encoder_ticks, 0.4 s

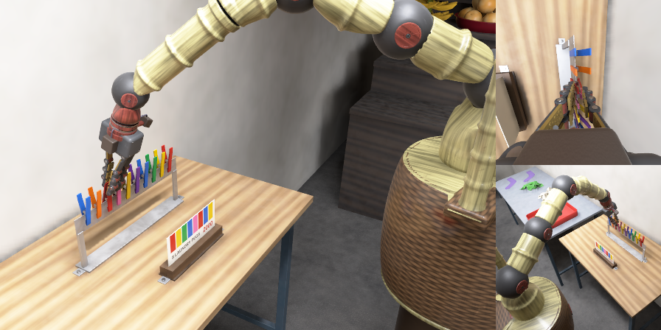R joints -37 65 -6 71 -16 32 -54, 737 485 200, 34 7 -94, 92 21 34, 14. Torso joints 396. Camera -226 1058 819, 59 -66 -46, -74 -67 3
1626,2791,1980,2850,1870,2417,1435,14,396

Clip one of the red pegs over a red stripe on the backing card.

1619,2724,1983,2904,1869,2427,1440,0,396
